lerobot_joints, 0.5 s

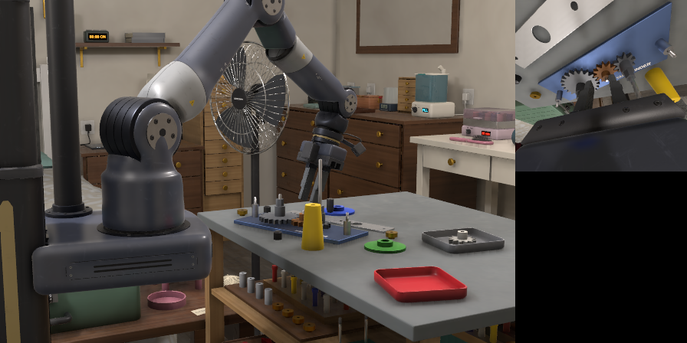R joints -28 55 68 4 78 10, 469 234 74, -34 -10 -93, 28 -96 0, 30. Torso joints 465. Base. Camera -139 -1289 389, 30 94 -16, 95 -30 -1
{"j1.pos": -27.9, "j2.pos": 55.3, "j3.pos": 67.6, "j4.pos": 4.0, "j5.pos": 77.6, "j6.pos": 9.9, "grip.pos": 27, "t1.pos": 465.1, "forward.pos": 0.0, "left.pos": 0.0, "turn_left.pos": 0.0}

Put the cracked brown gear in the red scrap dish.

{"j1.pos": -29.4, "j2.pos": 55.9, "j3.pos": 69.2, "j4.pos": -0.3, "j5.pos": 79.4, "j6.pos": -0.4, "grip.pos": 27, "t1.pos": 465.1, "forward.pos": 0.0, "left.pos": 0.0, "turn_left.pos": 0.0}
